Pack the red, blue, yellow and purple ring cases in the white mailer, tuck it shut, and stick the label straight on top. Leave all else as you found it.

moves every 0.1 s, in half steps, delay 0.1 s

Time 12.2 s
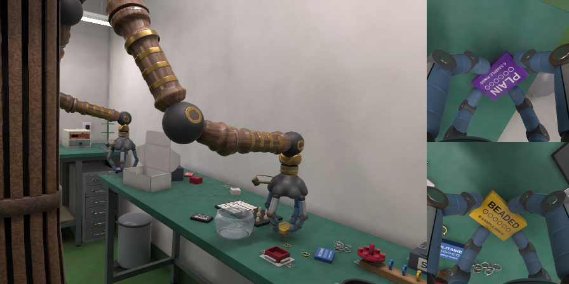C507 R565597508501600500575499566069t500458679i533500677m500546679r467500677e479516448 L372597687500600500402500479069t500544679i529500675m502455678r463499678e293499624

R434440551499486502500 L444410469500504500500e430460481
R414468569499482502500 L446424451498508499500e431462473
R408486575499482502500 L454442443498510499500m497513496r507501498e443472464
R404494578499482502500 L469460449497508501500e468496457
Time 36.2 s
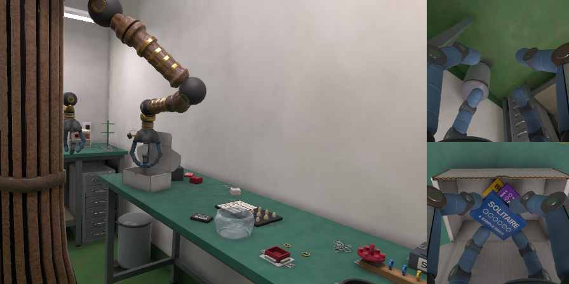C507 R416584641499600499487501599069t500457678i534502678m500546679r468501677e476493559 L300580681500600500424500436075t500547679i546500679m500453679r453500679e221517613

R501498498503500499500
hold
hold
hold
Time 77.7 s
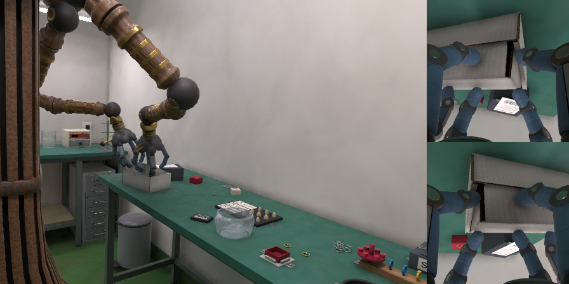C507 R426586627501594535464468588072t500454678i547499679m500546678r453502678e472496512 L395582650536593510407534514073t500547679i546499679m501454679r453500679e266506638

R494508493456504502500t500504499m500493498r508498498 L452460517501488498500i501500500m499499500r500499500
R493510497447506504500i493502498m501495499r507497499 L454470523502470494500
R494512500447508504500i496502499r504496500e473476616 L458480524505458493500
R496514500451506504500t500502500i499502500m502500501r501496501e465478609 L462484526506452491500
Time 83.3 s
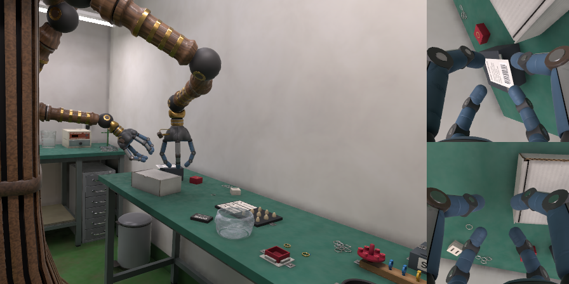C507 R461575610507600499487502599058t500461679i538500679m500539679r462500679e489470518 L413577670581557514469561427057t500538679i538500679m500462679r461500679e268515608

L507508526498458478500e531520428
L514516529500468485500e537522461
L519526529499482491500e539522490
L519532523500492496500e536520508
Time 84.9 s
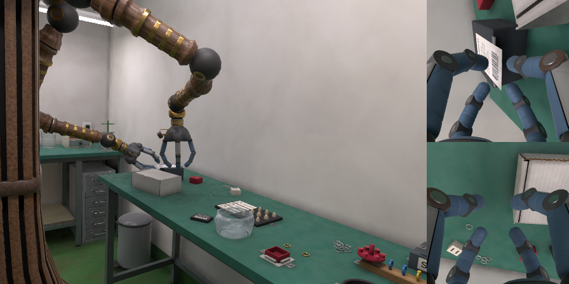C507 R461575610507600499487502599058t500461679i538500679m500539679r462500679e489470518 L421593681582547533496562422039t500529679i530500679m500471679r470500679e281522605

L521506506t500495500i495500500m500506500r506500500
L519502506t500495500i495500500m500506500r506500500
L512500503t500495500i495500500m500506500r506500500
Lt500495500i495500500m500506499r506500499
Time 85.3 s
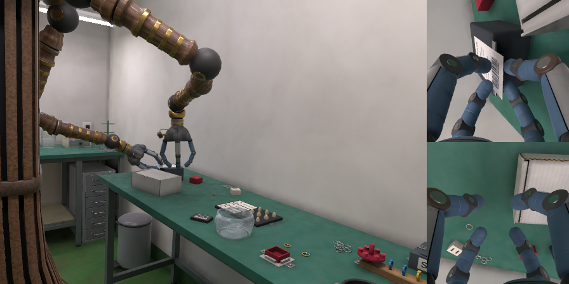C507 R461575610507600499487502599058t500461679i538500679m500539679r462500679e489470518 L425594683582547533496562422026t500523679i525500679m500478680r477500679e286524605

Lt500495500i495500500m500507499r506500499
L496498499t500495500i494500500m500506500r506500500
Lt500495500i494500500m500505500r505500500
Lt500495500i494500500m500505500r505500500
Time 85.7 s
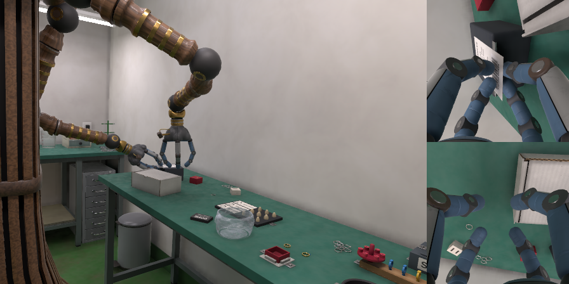C507 R461575610507600499487502599058t500461679i538500679m500539679r462500679e489470518 L425594683581547533496562422013t500517679i519500679m500485679r484500679e286524605

Lt500495500i494500500r505500500
Lt500499499i497500498m499503498r503500498
L499498497t500497497i494500496m499508495r506500496
L501496498t500494496i490500493m499512493r511501493
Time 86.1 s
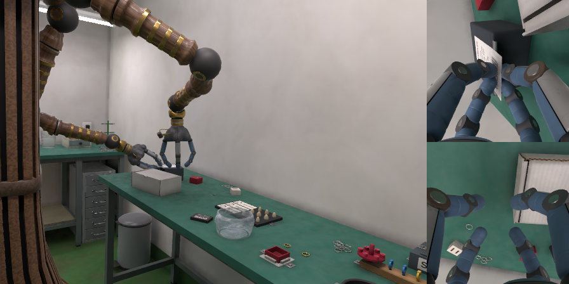C507 R461575610507600499487502599058t500461679i538500679m500539679r462500679e489470518 L425594683582547534496562422008t500514678i515500678m501486679r486500679e286524605

Lt500492495i488500493m499514492r513500492
hold
hold
Lr511501494
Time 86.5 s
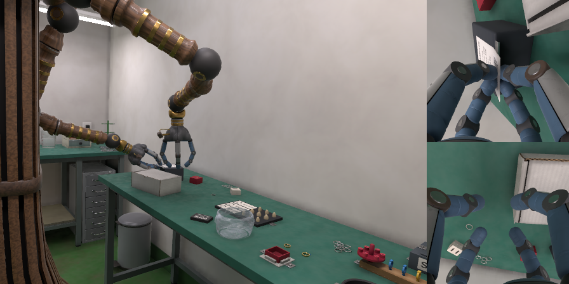C507 R461575610507600499487502599058t500461679i538500679m500539679r462500679e489470518 L425594683582547534496563422005t500512677i513499677m501488678r488499677e286524605

L495500496t500494497
L495486496
L493468495
L493452495
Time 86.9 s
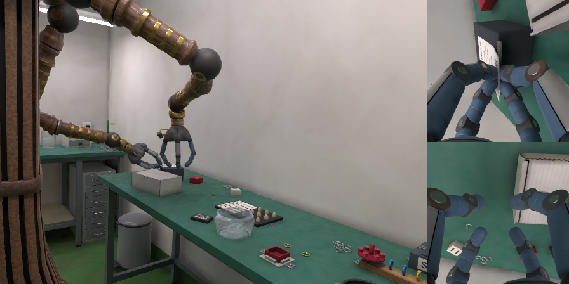C507 R461575610507600499487502599058t500461679i538500679m500539679r462500679e489470518 L425591683581547533496562422003t500512677i512500677m501489678r489500677e285524603

L495442496t500496498i493500496m500509495r508500496
L498428495t500497498i495500497m500507496r505500497
L497420492501502498500
L494434476501512498500r506499497
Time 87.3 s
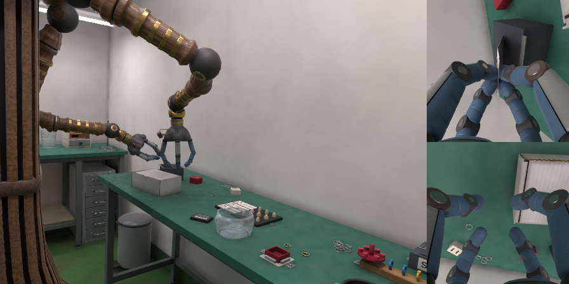C507 R461575610507600499487502599058t500461679i538500679m500539679r462500679e489470518 L424576682582547533496562422003t500512677i512501677m501489678r489500677e283523598

L491456458502526501500t500496498i493499496m500509495r507499496
L486476443502536501500t500495497i492499495m499510494r509499495e447472552
L482490432500542500500i491499495m499511494e448468561
L481496428500546500500e448464576
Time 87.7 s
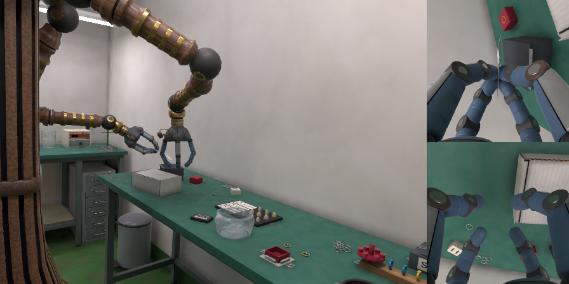C507 R461575610507600499487502599058t500461679i538500679m500539679r462500679e489470518 L421570670587548513476563426003t500512677i512500677m501489677r489500677e272517607

L485496425502548501500m500511493
L485498425502546501500
L488498426502546501500
L500500431500546500500
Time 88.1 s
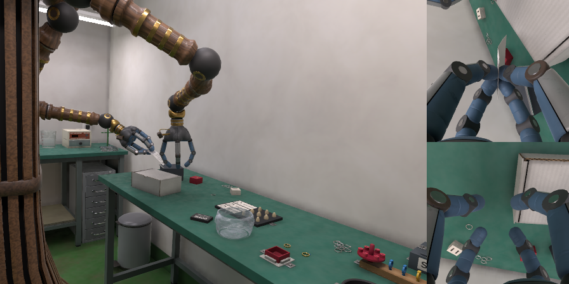C507 R461575610507600499487502599058t500461679i538500679m500539679r462500679e489470518 L418569653585549484452563439003t500512677i512500677m501490677r489500677e265510623

L513504434500548500500e529502568
L530510441502546501500e552514568
L542512448502544501500e571522560
L542512461500536500500e570524545
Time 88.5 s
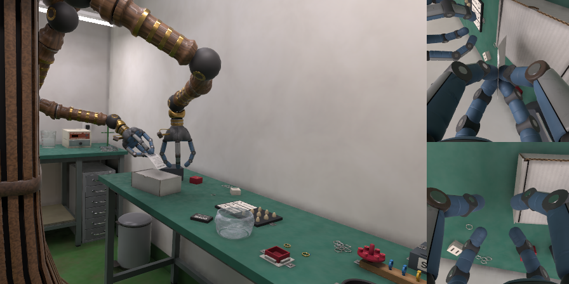C507 R461575610507600499487502599058t500461679i538500679m500539679r462500679e489470518 L423571639575550456434563460003t500512677i512500677m501490677r489500677e275512636

L531508471500524500500t500496498i493500496m500509495r507499496e556518531
L515502484502512501500t500497499i495500497m500508496r506499497
Lm500507496r505499497
L499498497500500500500
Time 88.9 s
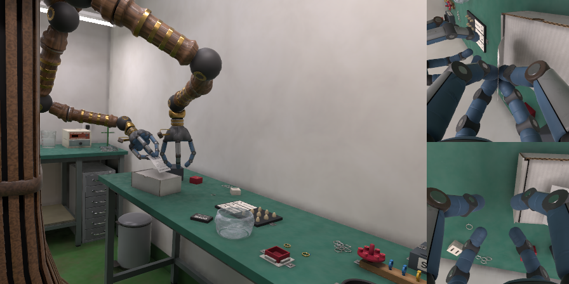C507 R461575610507600499487502599058t500461679i538500679m500539679r462500679e489470518 L427573635569550448430563468003t500512677i512501677m501489678r489500677e282514640

hold
R498500499 L499502497
R490504504 L497516501502502501500
R478510511499502502500e491506522 L497528503502504501500
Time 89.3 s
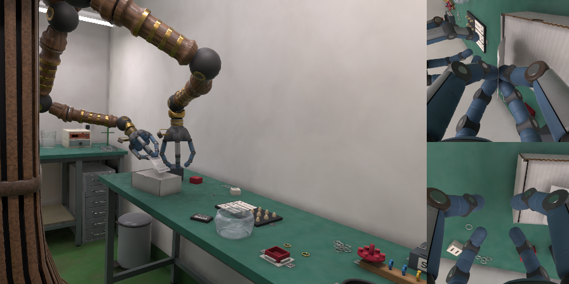C507 R460576610507600499487502599058t500461679i538500679m500539679r462500679e488470519 L427574636569550447429563469003t500512677i512501677m501489678r489500677e282515640

R461518521e483514536 L494532504507502505500
R452524528500504500500e477524542 L491532505511500511500
R453528526e474526539 L490530503514500519500
R461528521e477522532 L490526503515500521500
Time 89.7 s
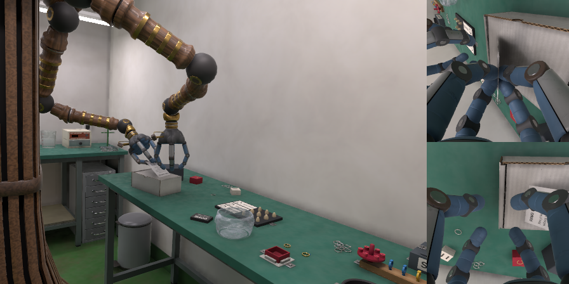C507 R451581616507600498490503599058t500461679i538500679m500539679r462500679e484475527 L426582637564559450424560474003t500512677i512501677m501489678r489500677e284515643

R473528515 L493522501516500519500t500496498i494499497m500509495r506499497
R481530510 L496520500515498517500t500497498i495499497m500508495r504499497
R489524506 L497512501511498511500t500496498i494499497m500509495r506499497
R493520501 Lt500497498i495500497m500508495r504499497
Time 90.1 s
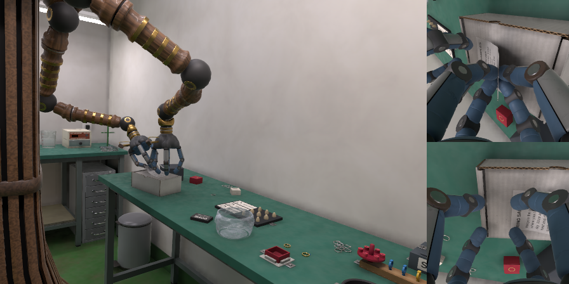C507 R447587620507600498490503599058t500461679i538500679m500539679r462500679e480479531 L424587638556571457418553479003t500512677i512500677m501489677r488500677e285514646

R496516499 Lr505498498
R498514499 L499498497
hold
R500506496500502500500
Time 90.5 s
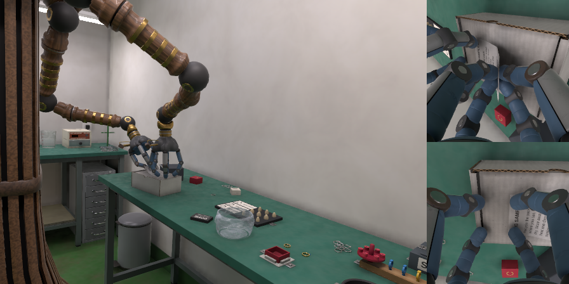C507 R446590620506600499490502599056t500461679i538499679m500537678r462500679e479480532 L424587638556571457418553479003t500512677i512501677m501489677r488500678e285514646

Ri501501500m500502501 Lm499507496
Ri502502501
hold
hold
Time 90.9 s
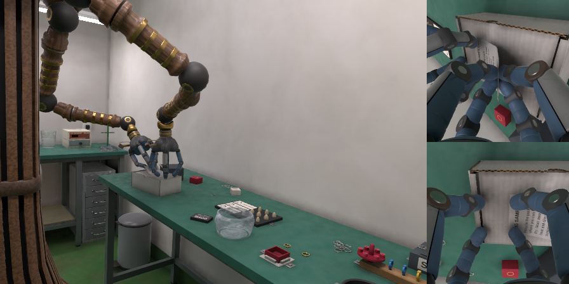C507 R446590620506600499490502600056t500461679i538499678m500538678r462500679e479480531 L424587638556571457418553479003t500512677i512500677m501489677r488500678e285514646

Rm500503502
Ri503503501 L498498495
hold
L500498496500502500500i494500497m500508495r505498497
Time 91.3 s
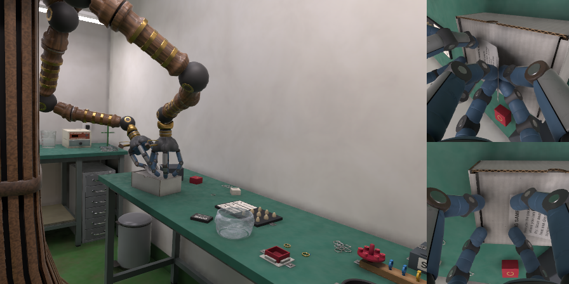C507 R446590620506600499490502600056t500461679i538500678m500537678r462500679e479480531 L424587638556571458418553479003t500512677i512500677m500489677r488500678e285514646

Rm500504502 Lt500496498i493500496m500510494r507498496
Ri503502501 Li492500495r508498495
R498506499m500505502 Lt500498499i496500498m500505497r504499498
R492508503 Lt500501500i500500501m500500501r500501500
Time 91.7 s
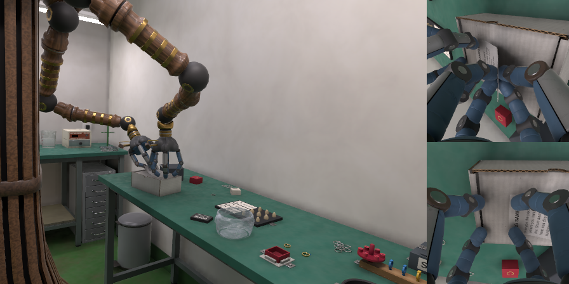C507 R446590620506600499490502600056t500461679i538500678m500537678r462500679e479480531 L424587638556571457418553479003t500512677i512500676m500489677r488500677e285514646

R484508509t500500501 Li501500500m500499500r499500500
R478508513i504502502m500507503 Lt500502500i502500500m500498500r498500500
R476508512m501508503e487502527 Lt500503500i502500499m500498499r497500500
R476506512 Lt500504500i503500499m500497499r496500500
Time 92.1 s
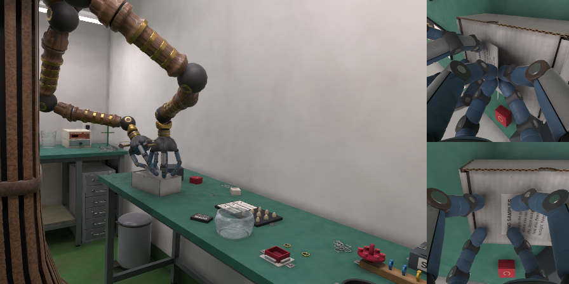C507 R443590623506600499491502600054t500461680i536500678m498535678r462500679e477481535 L424587638556571457418553479006t500512676i514500677m500487678r487500677e285514646

R482510508t500500499i506501503m503510504 Lt500505501i501500500r495500501
R494514500i507501503m503510504 Lt500506501m500498500
R498516495m504511504 L496498499t500506502r494499502
Ri508502504m505512505 L490498503
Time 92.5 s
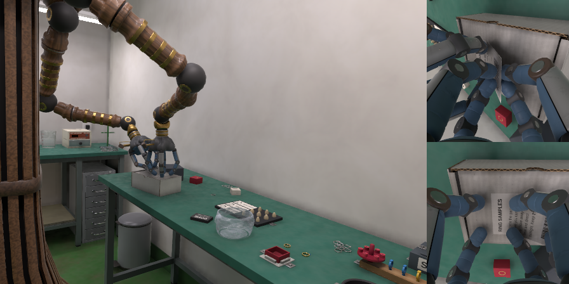C507 R441590625506600499491501600054t500461679i536500678m498535677r462500679e476481536 L424587638556571457418553479010t500515676i515500677m500485677r486501676e285514646

R498516495i509502504m505513505 L484498507t500505503r494498503
Rm505513505 L481496510t500505503
Ri509502504m505513505 L480494513t500505502r495497502
Ri509502503m503513504 L480496513
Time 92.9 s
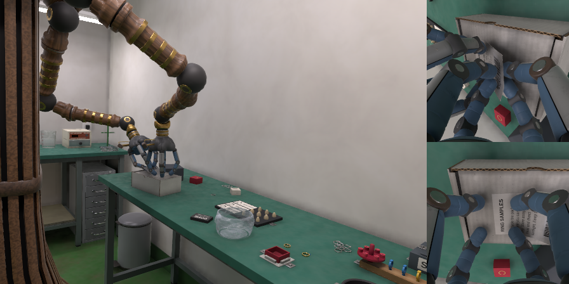C507 R441590625505600500491500600057t500461679i538501679m501538679r462500679e476481536 L422586639556570457418553479016t500520679i515500677m500485677r480499679e284513646

Ri508501503m502512504 L479496515t500500499r500499500
Ri507499503 L478494517t500498499r503500499
Rm499510504 L481492516t500498499i502500500m500498501r502501499e488488513
Ri506498503m499510504 L484496513t500499500i503500501m500497501
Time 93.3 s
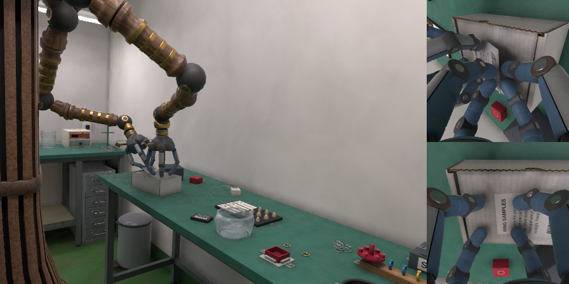C507 R441590625505600500490500600058t500461679i539502679m503539679r462500679e476481536 L418586643556571457418553479015t500519678i515500677m500484677r481499679e281511647

Rm499510504 L488496508i503500502m500496502r500501500
Ri507498503m498510504 L495498502i503500502
Ri507497503
Ri506497503m497510504 Lr499500500
hold
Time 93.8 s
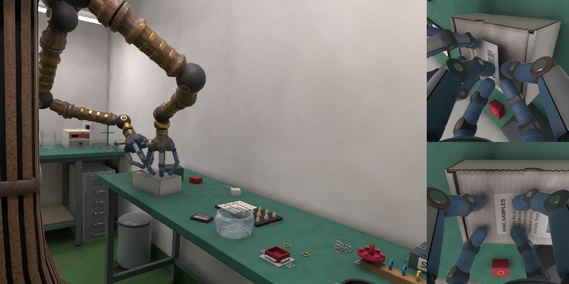C507 R441590625505600500490500600058t500461679i539502679m502539679r462500679e476481536 L417585644556571457418553479019t500519678i519500679m500481679r481500679e280510648

Ri506496503m496510504
hold
Ri506495503m495510504 L502498501
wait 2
Ri507495503m494511504
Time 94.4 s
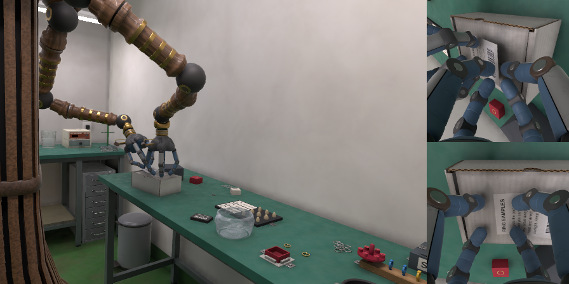C507 R440590625505600500490500600058t500461679i539501679m502539679r462500679e476481536 L417585644556571457418553479019t500519678i519500679m500481679r480500679e280510648

Ri507494503
L498498499
R499512497 L486492507
R492508503m493511504 L471482519
R478506513i507494503 L451470530
R465508523 L432460535501500503500
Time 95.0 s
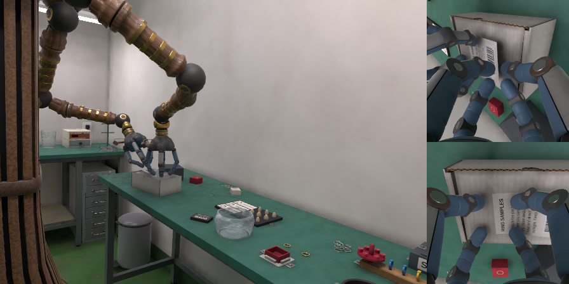C507 R440590626505600500491501600058t500461679i538497679m497539679r462500679e475482538 L413583647556571457418553479019t500519678i519500679m500481679r480500679e275507648

R457508528 L413452534504500506500e434446510
R455508527i508500502m500511504 L403446532504500506500e428438508
R458508529i507502502m505510503 L408450530504500506500e434442499
R465508529i507503502m507510503 L421456525504500506500e450466480
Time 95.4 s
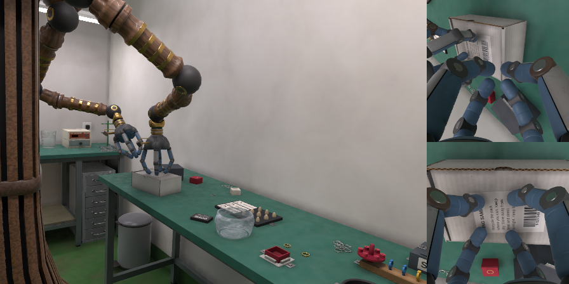C507 R432590632506600499491502600058t500461679i540492679m491540679r462500679e469483546 L393572656553574460416550480019t500519678i519500679m500481679r480500679e259494648

R488508530i506505501m509510503 L444468516e471494465
R513508527i505506501m508509503 L466478510501502503500e486500475
R535508505i504507501m506509503 L486490503
R549508481i501508501m503508502
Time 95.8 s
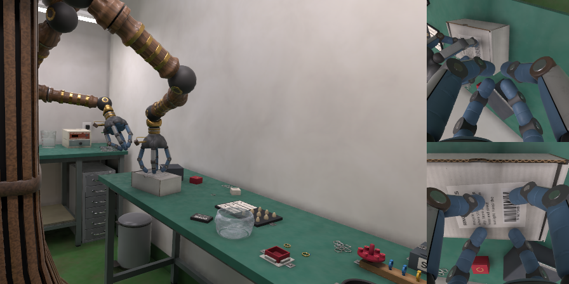C507 R430589638506600499490502600060t500461679i544494680m502541680r462500679e468482550 L382566660551577461414548482019t500519678i519500679m500481679r480500679e254492643

R558510463i498509500m499506502e529494466 L501500498
R559510455i496506500m497503501e529492464
R559510450i495503500m496499501e526494463
R554510451i496501500m496497501
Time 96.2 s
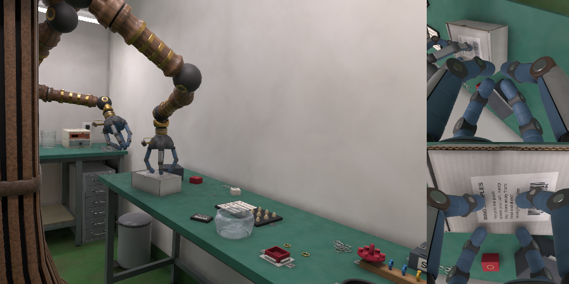C507 R441589632505600501490500599067t500461679i543505680m507548680r462500679e475480540 L382566660551577461414548482019t500519678i519500679m500481679r480500679e253493643

R547510458i496500499m495494500
R537510465i497499499m494493500
R522510477i498498499m493492500
Ri499496500m492493500
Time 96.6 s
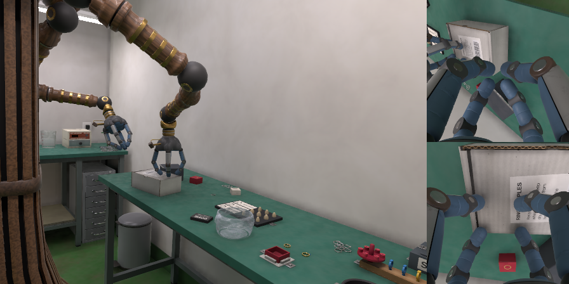C507 R450589625506600501490500600063t500461679i539505679m506544680r462500679e478480533 L382566660551577461414548482019t500519678i519500679m500481679r480500679e254493643

Ri500496500m492494499
Rm491495499
R503504493t500497500i504497500m492499499r497500500 Lt500503501i504500500m500497500r497500500
R504488491t500492500i511496500m494508500r491500500 Lt500509501i509500500m500491500r491500500
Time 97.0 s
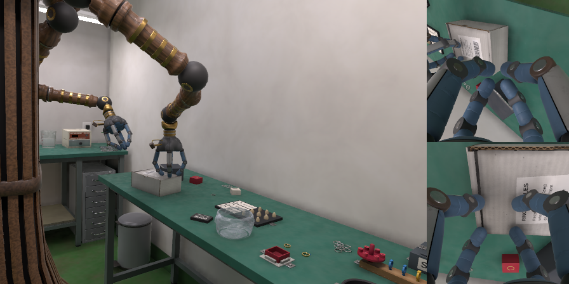C507 R450590625506600500490501600056t500461679i538502678m498537679r462500679e478480533 L382566660551577461414548482019t500519678i519500679m500481679r480500679e254493643

R503468486498498499500t500490500i516496500m497514500r489500500 Lt500514500i514500500m500486500r486500500
R503448471499488502500i510499500m503512500e527468481 Lt500517500i517500500m500483500r483500501
R504440452499478502500t500496500i504501500m505506500e538458464 Lt500518500i519500500m500481500r482500501
R507442434499470504500i499501500m505502500e542456448 Lt500517500i518500500m500482500r482500500
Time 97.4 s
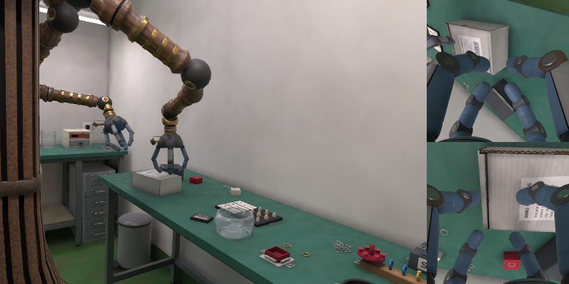C507 R451582620505600499484501599078t500451679i551499678m496549679r451500679e484474527 L382566660551577461414548482051t500536679i534500678m500466679r465500679e253492643

R509446424498466506500e542454437
R511446425500464506500e539452436 Lt500505500
R509450428500466506500e533452440
R506460442498474506500
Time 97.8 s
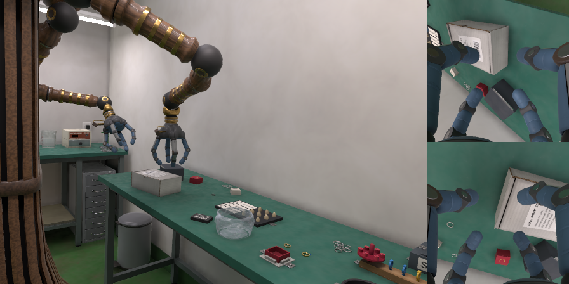C507 R453570605502600501459500591080t500450679i550500678m500550679r450500679e493463513 L382566660551577461414548482079t500550679i549500679m500451679r451500679e253492643

R503472460496482505500
R502486479497490503500
hold
R499500497500500500500
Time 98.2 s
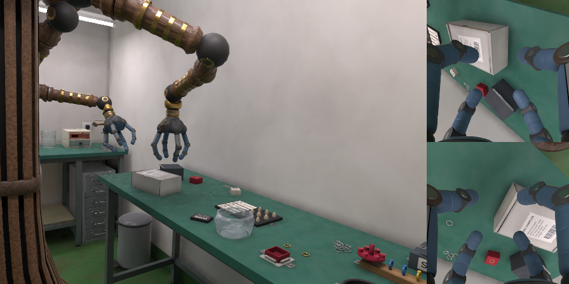C507 R454565598500600500449500586080t500450679i550500678m500550679r450500679e495460509 L382566660551577461414548482080t500550679i550500679m500450679r450500679e253492643

hold
hold
hold
hold
R501500496 L498498495
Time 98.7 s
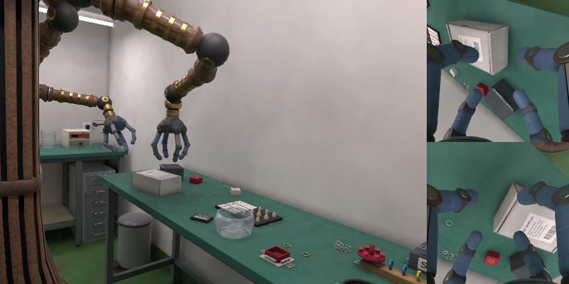C507 R453565598500600500449500586080t500450679i550500678m500550679r450500679e494460508 L382566660551577461414548482080t500550679i550500679m500450679r450500679e253492643

hold
L499498497
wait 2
R493504508500504500500
R483510521501510498500
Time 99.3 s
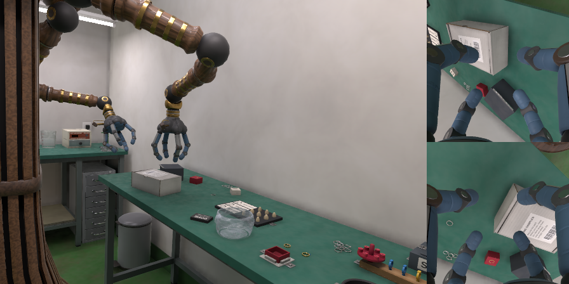C507 R454565598500600500449500586080t500450679i550500678m500550679r450500679e494460509 L382566660551577461414548482080t500550679i550500679m500450679r450500679e253492643

R468520541501516496500
R459528559500522496500
R451534569500526496500e463542582
R448536576502530494500e455542585
